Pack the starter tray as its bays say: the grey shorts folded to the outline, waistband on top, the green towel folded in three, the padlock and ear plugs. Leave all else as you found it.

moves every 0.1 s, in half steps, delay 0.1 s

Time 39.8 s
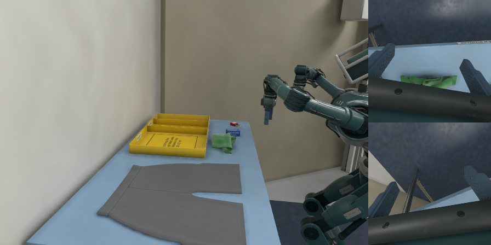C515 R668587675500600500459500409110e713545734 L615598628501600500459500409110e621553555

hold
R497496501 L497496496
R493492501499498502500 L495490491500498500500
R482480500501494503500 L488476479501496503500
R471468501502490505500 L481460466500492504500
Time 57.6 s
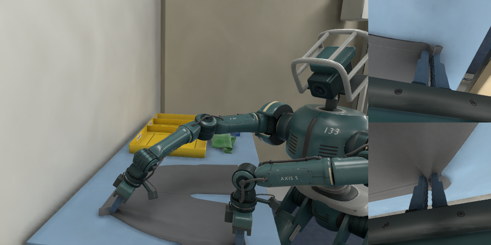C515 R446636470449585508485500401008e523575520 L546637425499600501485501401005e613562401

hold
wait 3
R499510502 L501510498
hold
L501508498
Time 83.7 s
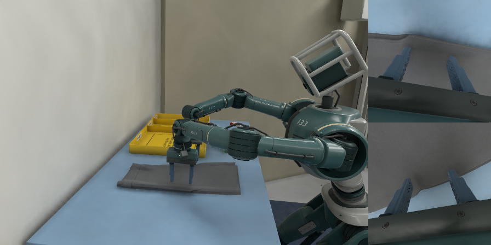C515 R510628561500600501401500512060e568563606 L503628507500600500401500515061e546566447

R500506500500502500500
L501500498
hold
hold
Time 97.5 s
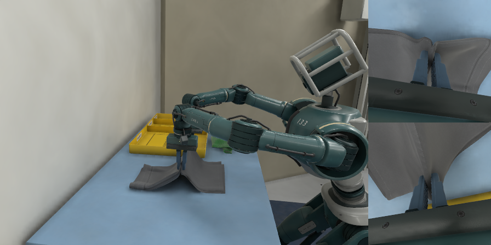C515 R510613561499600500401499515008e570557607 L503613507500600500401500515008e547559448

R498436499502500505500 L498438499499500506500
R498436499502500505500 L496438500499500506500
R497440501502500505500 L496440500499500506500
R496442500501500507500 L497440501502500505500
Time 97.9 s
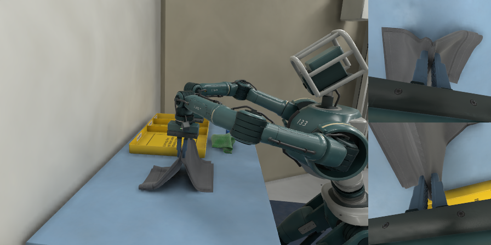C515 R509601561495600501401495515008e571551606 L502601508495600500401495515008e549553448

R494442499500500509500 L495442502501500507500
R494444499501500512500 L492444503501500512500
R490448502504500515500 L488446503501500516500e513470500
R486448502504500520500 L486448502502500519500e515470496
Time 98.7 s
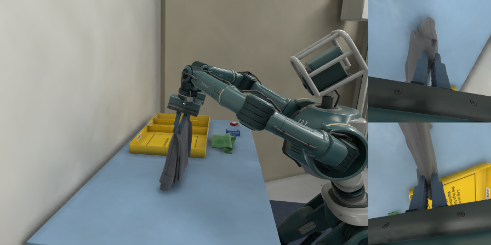C515 R504578562475597504404475514008e576541605 L497578509475597503404475514008e553543449

R466454506503500521500 L466452506503502521500
R464454505503500521500 L464454505503502521500
R463458504503500521500 L463458507503500521500
R464462505502500519500 L464460505504500520500
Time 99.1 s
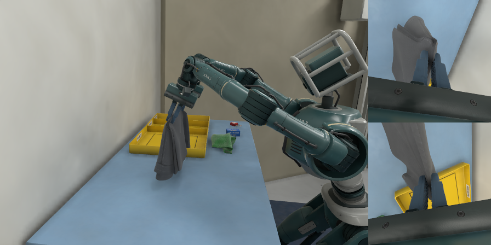C515 R497568563461592506409460513008e577537603 L490568510461592506409461514008e554540450

R468468507503500517500 L469466505503500517500
R473474505502500514500 L474474503502500514500
R481482502502500510500 L481484502500500509500
R488488501501500507500 L488490501501500507500
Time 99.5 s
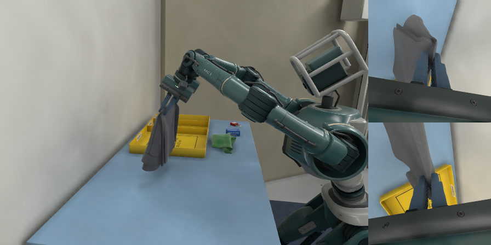C515 R490561564450586507415450512008e577536600 L483561511450586507415450513008e555538453

L495496502
hold
hold
hold
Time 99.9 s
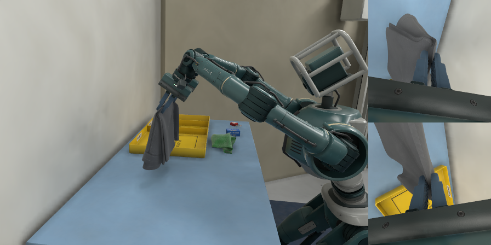C515 R489560564448585508416447512008e577536600 L482560511448585508416447513008e555538453

hold
hold
hold
hold
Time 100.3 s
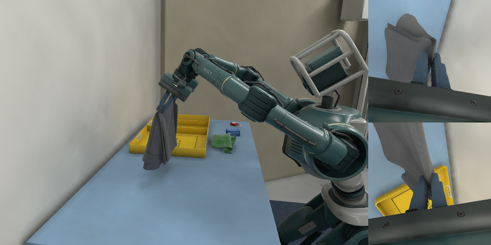C515 R489560564448585508416447512008e577536600 L482560511448585508416447513008e555538453

hold
hold
hold
hold
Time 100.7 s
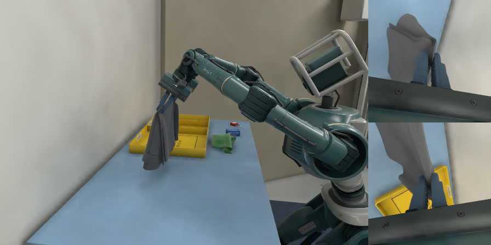C515 R489560564448585508416447512008e577536600 L482560511448585508416447513008e555538453

hold
hold
B500498500
B500495500
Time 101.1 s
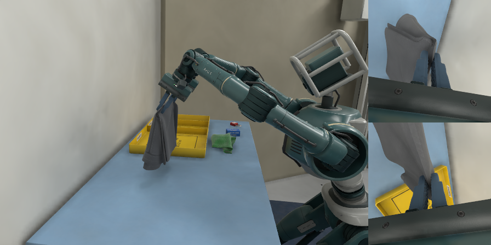C515 R489560564448585508416447512008e577536600 L482560511448585508416447513008e555538453

B500492500
B500489500
B500485500
B500482500
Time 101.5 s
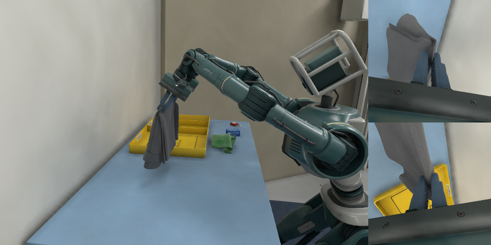C515 R489560567448585508416447512008e577536603 L482560514448585508416447513008e555538456

B500479500
B501476500
B501474500
B500472500
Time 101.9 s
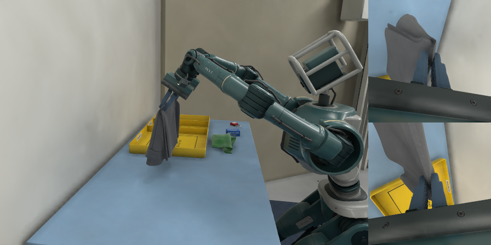C515 R490560576448585508416447512008e579536612 L483560522448585508416447513008e557538464

B500469500
B500467501
B501465501
B501463500
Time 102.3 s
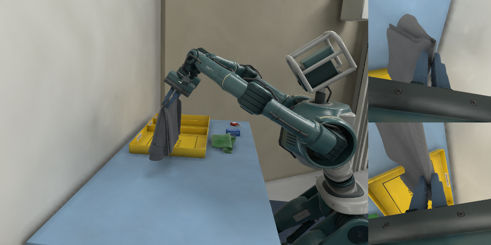C515 R492560588448585508416447512008e580536624 L485560535448585508416447513008e558538477

B501462500
B500461500
B500461500
B500460500
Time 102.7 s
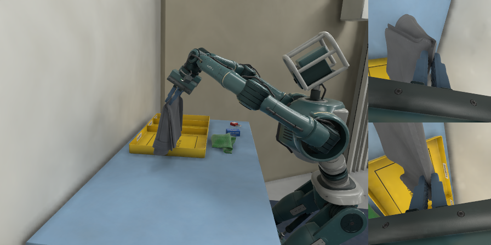C515 R494560604448585508416447512008e582536640 L487560551448585508416447513008e560538493

B501459500
B501459500
B501460500
B500461500
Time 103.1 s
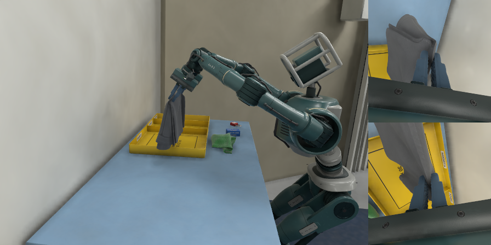C515 R496560621448585508416447512008e584536657 L489560568448585508416447513008e562538510

B500462500
B500463500
B501464500
B501466501
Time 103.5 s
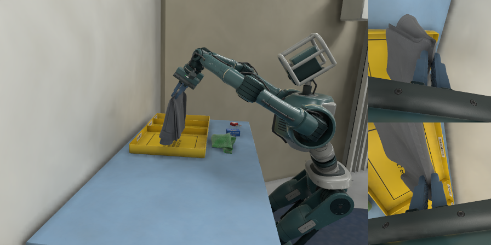C515 R498560637448585508416447512008e587536673 L491560584448585508416447513008e565538526

B501468501
B500470500
B500472500
B500475500
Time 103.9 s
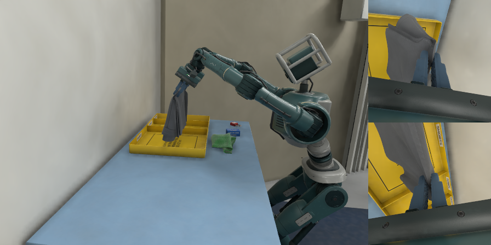C515 R500560651448585508416447512008e588536687 L493560597448585508416447513008e566538540

B500478500
B500481500
B500483500
B500487500
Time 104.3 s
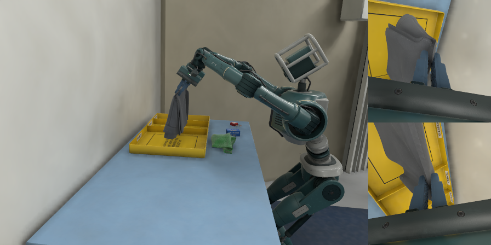C515 R501560660448585508416447512008e589536696 L494560607448585508416447513008e568538549

B500490500
B501494500
B501497500
hold
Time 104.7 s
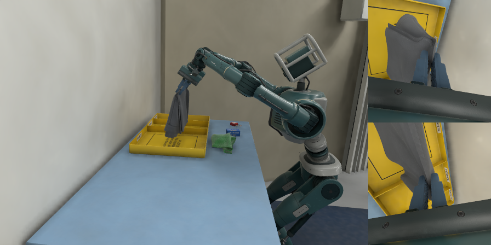C515 R502560665448585508416447512008e590536701 L495560612448585508416447513008e568538554

hold
hold
hold
hold
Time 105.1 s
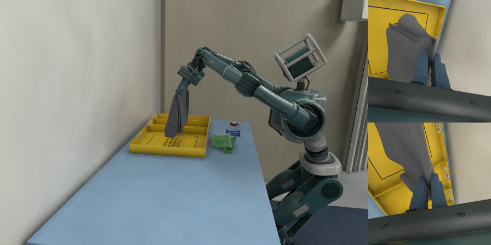C515 R502560665448585508416447512008e590536701 L495560612448585508416447513008e568538554

hold
hold
hold
hold
hold
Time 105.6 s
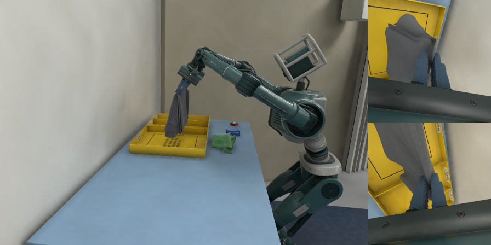C515 R502560665448585508416447512008e590536701 L495560612448585508416447513008e568538554

hold
hold
R497500501 L497500501
R493500501500500504500 L493500501500500504500
R486500502501500507500 L486500502501500507500
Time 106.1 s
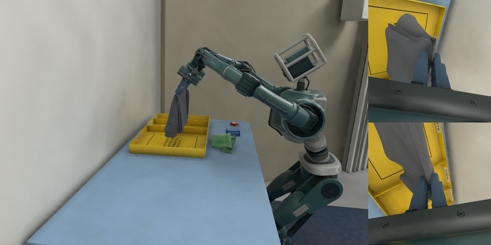C515 R501560665447585508416447512008e590536701 L494560612448585508416447513008e568538554

R478500505502500510500 L479500503502500510500
R469502505502500514500 L472502507502500514500
R463504507501500516500 L466504506503500517500
R459506507503502517500 L462504506503500517500
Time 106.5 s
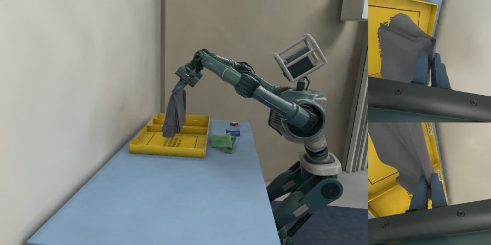C515 R496560666441580508421440511008e589537701 L489560613441580509421440512007e567540554

R456506508502502519500 L459506507502500519500
R457508506502500519500 L459508507502500519500
R458508509502500519500 L459508507504500520500
R457510506504500520500 L457508506504500520500
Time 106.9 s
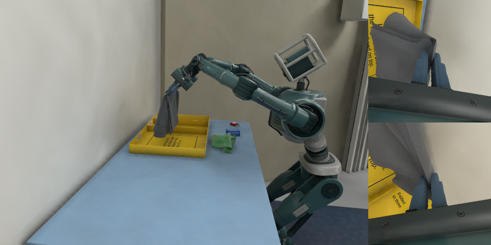C515 R487562668431572510429430510007e587539701 L481562614431572510429430511007e566542555

R455510505504500520500 L457510506502500519500
R455512505502500519500 L457510506502500519500e495510506
R456510508502502519500 L459512507502500519500
R456512508502502519500 L459510507504500520500
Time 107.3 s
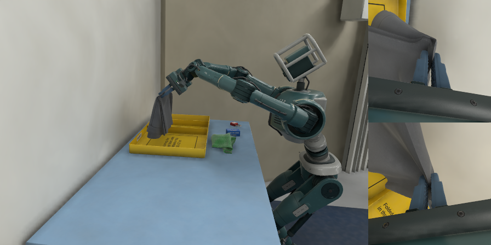C515 R478564669422562512439421509007e585543699 L471564615422562511439421509007e564546556

R457512506502500519500 L457514506504500520500
R457514506502500519500 L455516505502500519500
R455516505502500519500 L457516506502502519500
R455520505504500520500 L457518506502500519500
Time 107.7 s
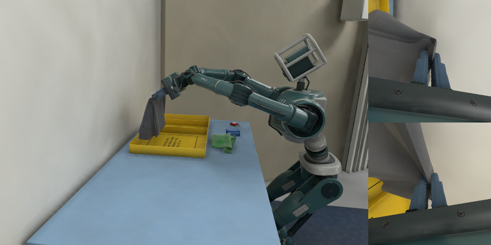C515 R468568670415551513450414508007e582547697 L462568617415551513450414508007e562550558

R455522505504500520500 L456522503504500520500
R457522506502500519500 L457522506504500520500
R457520506502500519500 L458522504502500519500
R464520505501500516500 L464518505502500514500
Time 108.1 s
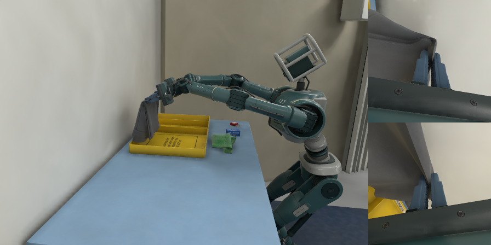C515 R459572671409539514462408506007e579553693 L453572618409539514462408506007e560556562

R471516504501502512500 L472516502501500512500
R481510502500502509500 L482510500502500510500
R488504501502500505500 L489506499
R495502502501500503500
